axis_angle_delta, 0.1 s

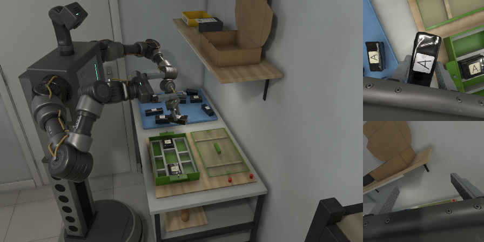R 536 -200 1435, 84 53 -7, 50 -82 -27, 110. L 491 345 952, 28 -6 -96, -22 -98 -1, 51. Base. Camera 719 -1170 1919, -11 83 -55, 99 13 0

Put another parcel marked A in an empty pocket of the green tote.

right position: 0.0 0.0 0.0
left position: 1.5 -5.7 -0.1; rotation: 0.00 0.00 -1.00 16.7; gripper: 4.2
base: 0.0 0.0 0.0
